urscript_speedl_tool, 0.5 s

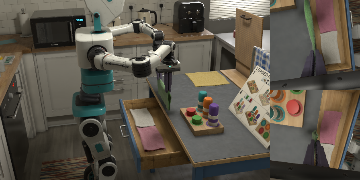R 165 766 1649, 0 100 1, -98 0 -18, 5. L 130 767 1840, 3 98 -17, -98 0 -18, 5. Base. Camera 1776, -1 42 91, 100 3 0

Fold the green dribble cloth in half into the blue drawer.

speedl(in_tool([0.115, 0.067, 0.024, 0.00, 0.00, 0.00]), a=5) # right
rq_move(243) # right
speedl(in_tool([0.108, 0.067, 0.043, 0.00, 0.00, 0.00]), a=5) # left
rq_move(243) # left
set_base([0.000, 0.000, 0.000])
